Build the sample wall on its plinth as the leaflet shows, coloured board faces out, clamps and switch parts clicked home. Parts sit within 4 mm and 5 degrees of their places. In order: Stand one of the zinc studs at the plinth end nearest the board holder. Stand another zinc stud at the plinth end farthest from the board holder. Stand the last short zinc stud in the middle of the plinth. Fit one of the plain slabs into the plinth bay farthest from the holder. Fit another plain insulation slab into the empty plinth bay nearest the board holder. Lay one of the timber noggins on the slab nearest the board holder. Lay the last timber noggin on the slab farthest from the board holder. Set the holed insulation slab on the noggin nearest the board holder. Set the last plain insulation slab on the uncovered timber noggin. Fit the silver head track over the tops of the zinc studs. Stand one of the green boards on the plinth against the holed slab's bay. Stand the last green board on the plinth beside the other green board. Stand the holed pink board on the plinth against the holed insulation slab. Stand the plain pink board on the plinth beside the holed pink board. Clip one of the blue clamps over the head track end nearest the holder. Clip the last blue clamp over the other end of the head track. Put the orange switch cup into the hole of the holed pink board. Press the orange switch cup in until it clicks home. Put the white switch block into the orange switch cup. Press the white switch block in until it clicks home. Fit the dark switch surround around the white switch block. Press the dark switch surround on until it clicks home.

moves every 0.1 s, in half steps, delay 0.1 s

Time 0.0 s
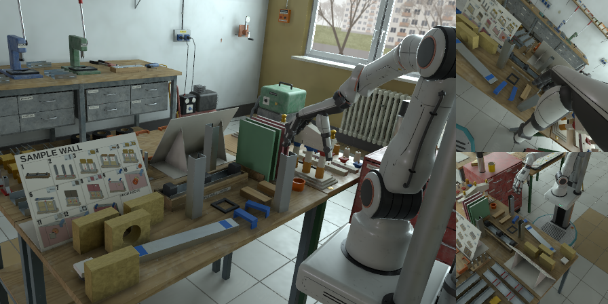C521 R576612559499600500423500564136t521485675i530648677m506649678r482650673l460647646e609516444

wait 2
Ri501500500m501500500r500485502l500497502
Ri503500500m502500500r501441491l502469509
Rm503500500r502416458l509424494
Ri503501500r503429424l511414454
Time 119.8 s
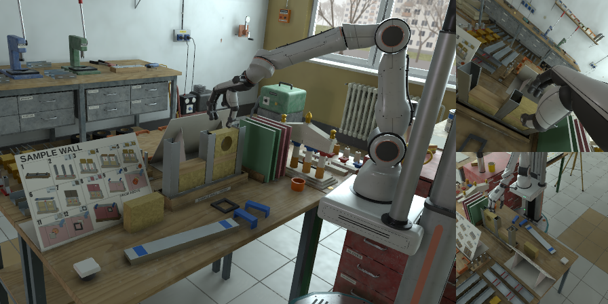C521 R501611614492599506430490571062t521525676i534608678m509608678r486557594l470555585e627516561

R476520397497498497500
R476524397
R474528399496500499500
R473530401495500497500
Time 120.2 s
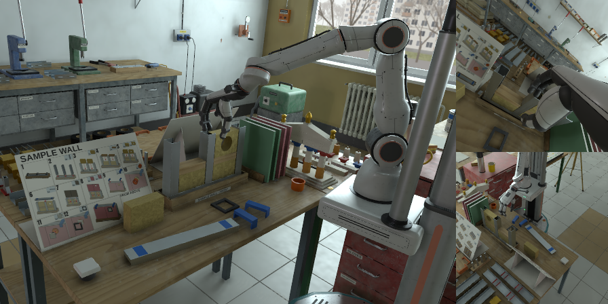C521 R496616591494600505430492571062t521525676i534608678m509608678r486557594l470555585e624516558

R471532404
R468532407496498499500
R460534410496498499500
R455538413495500497500
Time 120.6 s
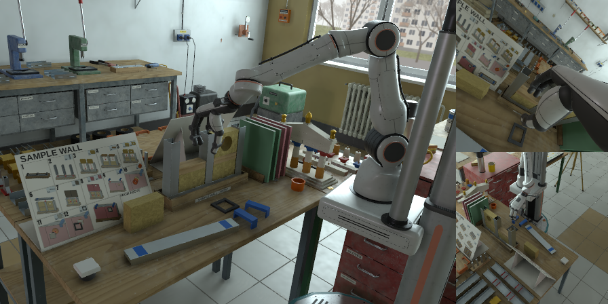C521 R489623569496600503429495571062t521525676i534608678m509608678r486557594l470555585e615518555

R446542419
R440544429498500498500
R430548441498498498500
R423550453496498499500
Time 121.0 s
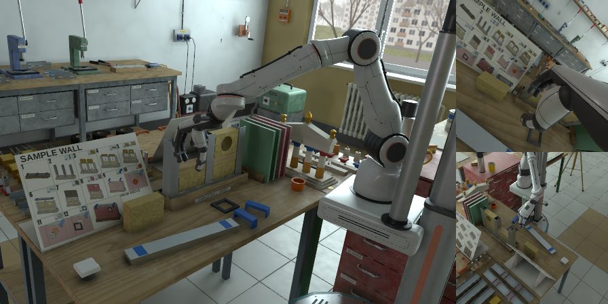C521 R476633552499600502430497571062t521525676i534608678m509608678r486557594l470555585e600525549

R416552471
R411550484496500501500
R410550491
R412548492498500502500
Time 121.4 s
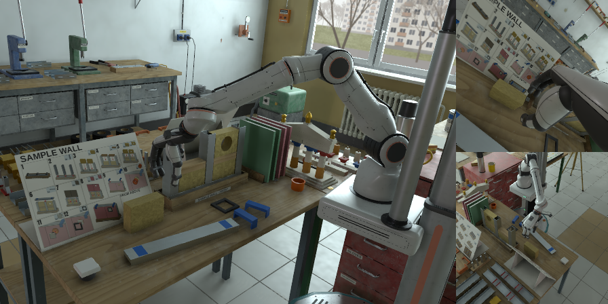C521 R457645545501600500429501571062t521525676i534608678m509608678r486557594l470555585e581540544

R425546493
R444540496
R469522500
hold
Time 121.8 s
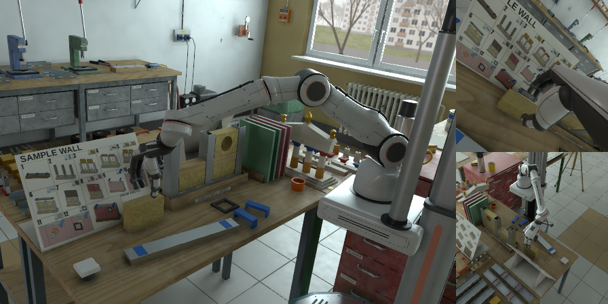C521 R443655543502600500429501571062t521525676i534608678m509608678r486557594l470555585e567557542

hold
hold
hold
hold
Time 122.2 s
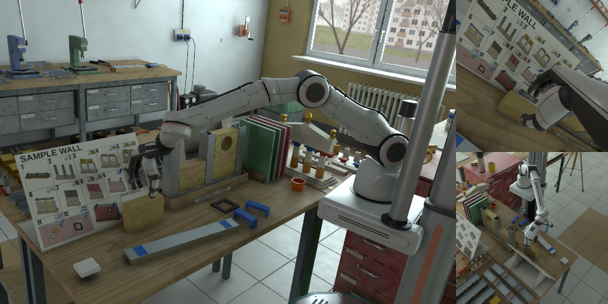C521 R442655543500600500429500571062t521525676i534608678m509608678r486557594l470555585e566558542

hold
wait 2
R502516502
R500536502
R502548502
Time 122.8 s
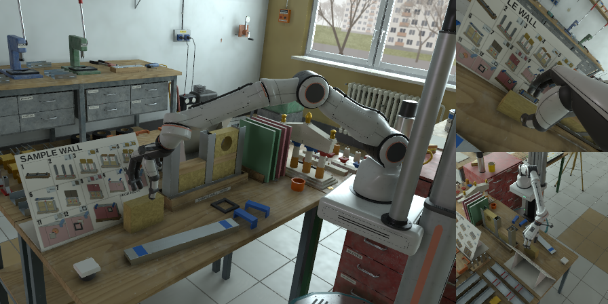C521 R442658543500600500429500571062t521525676i534608678m509608678r486557594l470555585e566559542

R502542500
R502536500
R502528500
R502516502
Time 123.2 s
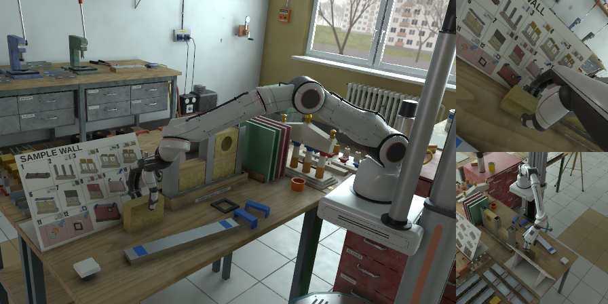C521 R442667543500600500429500571062t521525676i534608678m509608678r486557594l470555585e564563542

hold
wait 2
Rt500503500i500498500m500497500
Rt500505500i500495500m500495500
Rm500495500
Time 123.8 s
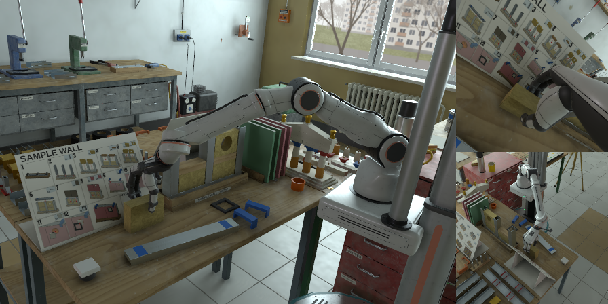C521 R442669544500600500429500571061t521525676i534607678m509608678r486557594l470555585e563564542

Rt500504500i500495500m500495500
Rt500504500i500496500m500495500
Ri500496500m500495500
Rt500504500i500496500m500494500
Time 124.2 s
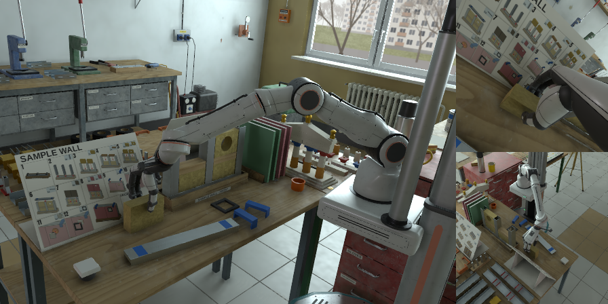C521 R442669544500600500429500571049t521531677i534601678m509601678r486557594l470555585e563564541

Rt500504500i500496500m500495500
Rt500499500i500496500m500499499
Rt500501500i499500500m500498499
R504498499t501507499i499498500m500496499r500500499l500500499
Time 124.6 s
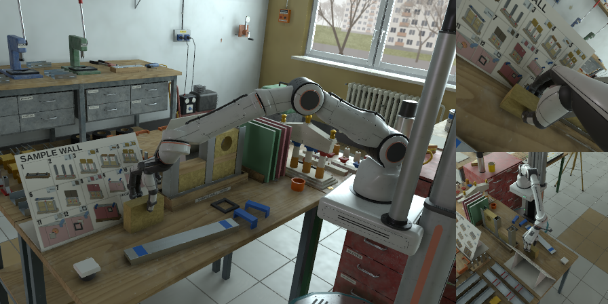C521 R442669544500600500429500571044t521532677i534597678m509597678r486557594l470555585e563564542

Rt501514497i499496499m500494498r500500496l501500496
R504494499t501517497i499494499m500492498
R502472502t501515497r500500496l501501496
R504446501t501515497i499493498m500491497r500500496l501501496
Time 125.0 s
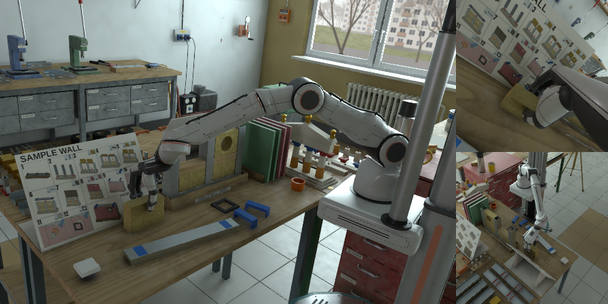C521 R442669543500600500429500571041t522534676i533597678m509597678r486557590l470555581e563564541

R509420506r500501496
R519406510500498500500r500501496l500501497
R528400518t500515497r500501496l500501497
R536400523
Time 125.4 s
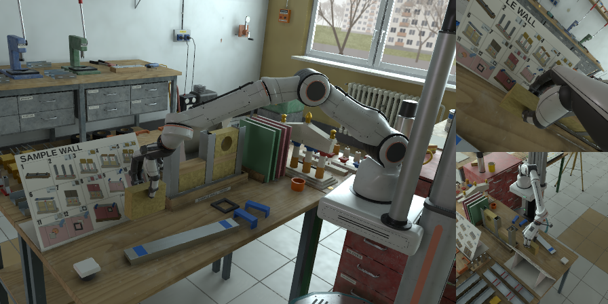C521 R443654545499600500429500570041t522534677i533597678m509596678r486558586l470557577e568556543

R543404528r500501496l500501497
R549408530
R555412535
R557414539i500493499r499502498l500501499
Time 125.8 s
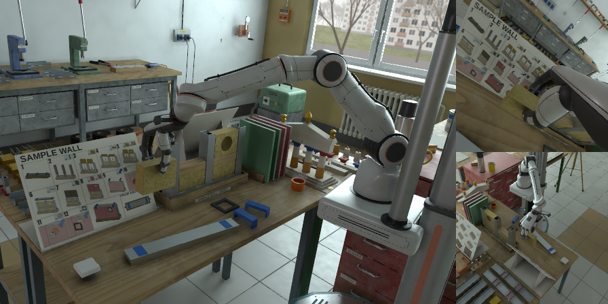C521 R452633550499600500429500570041t521534677i533597678m509596678r486558581l469558574e579541546

R560418542
R559420547
R556422553500502498500
R551426559
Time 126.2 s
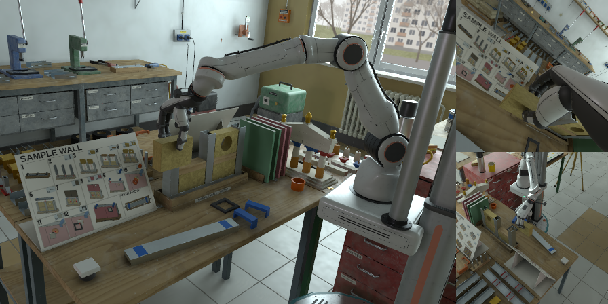C521 R464615560499600500429499570041t521534677i534597678m509597678r485560580l469559573e594529551

R546430570
R537436578
R523446587
R512458594
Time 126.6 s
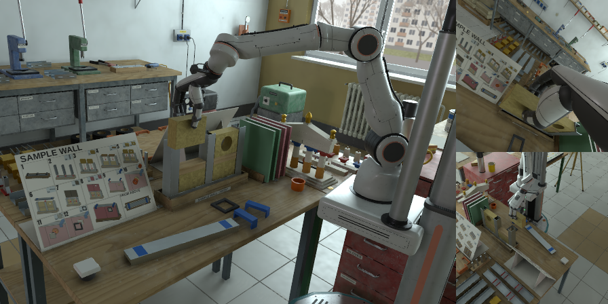C521 R473600575499600499429500571041t521534677i534597678m509597678r485560580l469559573e604523556

R505474599
R502490594
R500514567
R500532539
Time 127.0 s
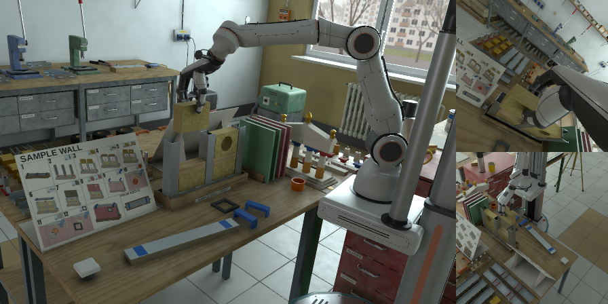C521 R474594596500600499429501571041t521534677i534597678m509597678r485560580l469559573e604523562

R503524516
R503506503
hold
hold
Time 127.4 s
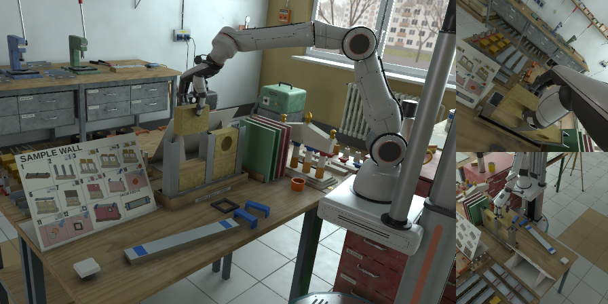C521 R474599601500600499429501571041t521534677i534597678m509597678r485560580l469559573e603524563

hold
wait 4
R504496501
R506496501
hold
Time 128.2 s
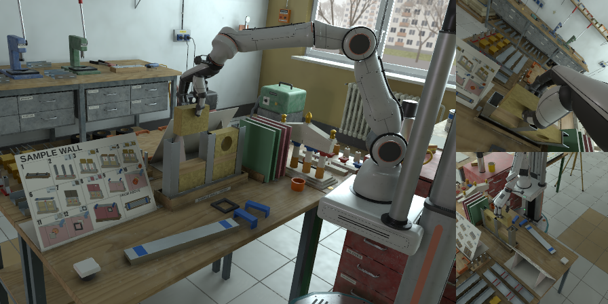C521 R474599601500600499429500571041t521534677i534597678m509597678r485560580l469559573e603524563

R504496501
hold
hold
R500504498505500495500
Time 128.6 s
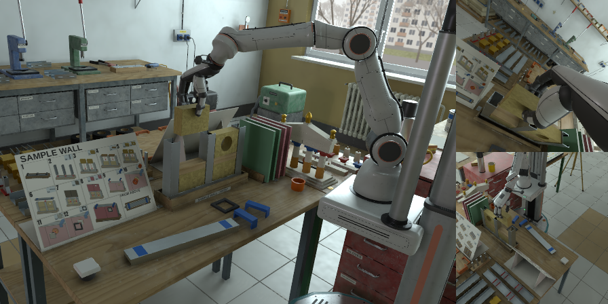C521 R474599601500600499429500571041t521534677i534597678m509597678r485560580l469559573e603524563

R497512497510500490500
R497518495510500490500
R499514496507500494500
R502510498503500497500
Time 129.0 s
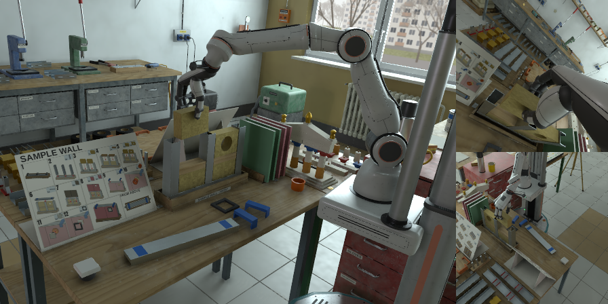C521 R473602600506600505429500571041t521534677i534597678m509597678r485560580l469559573e599525562

R502506498
R497504495
R494502493m499492498r500501499
R500504498497500505500
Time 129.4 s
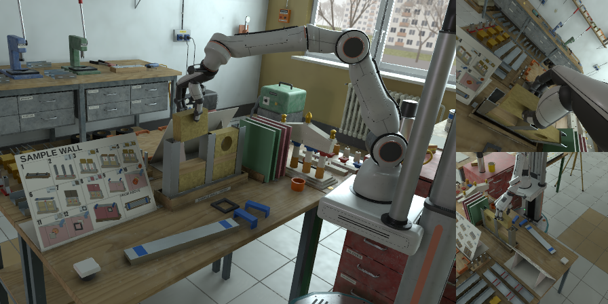C521 R472604600507600506429500571041t521534677i534597678m509597678r485560580l469559573e598526562

R509510504493500508500
R515520511491500508500
R513528512493500508500
R510540508495500505500
